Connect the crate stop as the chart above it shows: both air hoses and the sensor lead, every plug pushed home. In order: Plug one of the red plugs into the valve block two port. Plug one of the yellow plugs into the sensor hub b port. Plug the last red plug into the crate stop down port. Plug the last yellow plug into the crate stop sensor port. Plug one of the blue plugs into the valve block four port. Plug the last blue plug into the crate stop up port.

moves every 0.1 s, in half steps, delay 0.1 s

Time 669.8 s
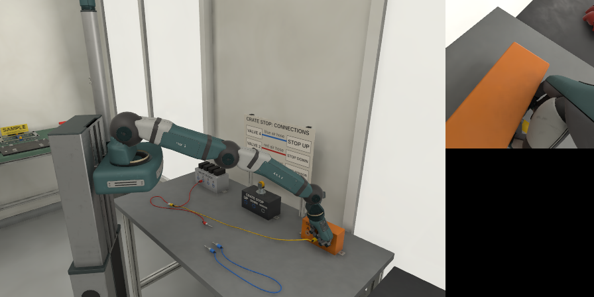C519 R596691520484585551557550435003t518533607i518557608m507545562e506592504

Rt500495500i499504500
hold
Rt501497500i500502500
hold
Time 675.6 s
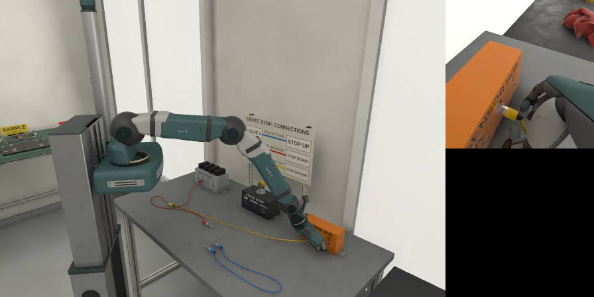C519 R591692517515582556562536431017t518525607i517569608m506543574e510570503

R496498496
R491480491
R481460485498500498500
R454460497492484497500
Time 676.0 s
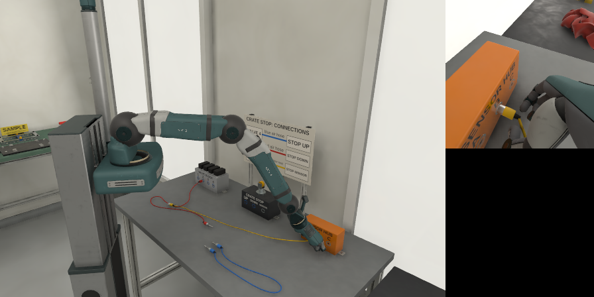C519 R590689515515582555562535430016t517525607i517569608m506543574e510564502

R423472518484466495500
R402484537477452494500
R395494548473446492500
R392500554473442490500
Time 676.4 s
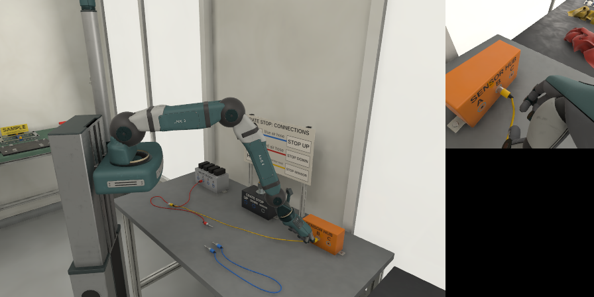C519 R573684519506588547580524445016t517525607i517569608m506543574e508551506

R392500554471440490500
R390500556471440488500
R388500556471438488500
R388500558471438488500
